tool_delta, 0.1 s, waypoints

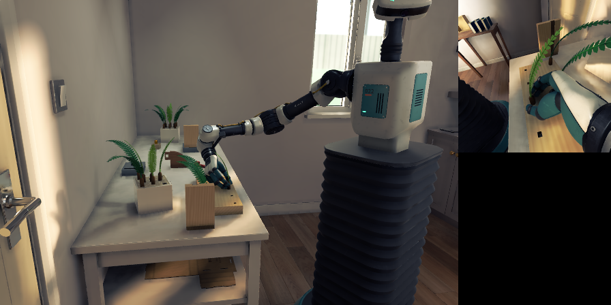R -1 451 1201, 66 71 -24, -36 2 -93, 26, tips 15 26 125, 24 67 125, 6 67 125, -10 40 66, -22 39 59. Base. Camera 1269, 0 26 97, 100 -1 0

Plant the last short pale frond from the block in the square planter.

R500500501500500500501t500500500i500501500m500500500r500500499l500500500 B500500500
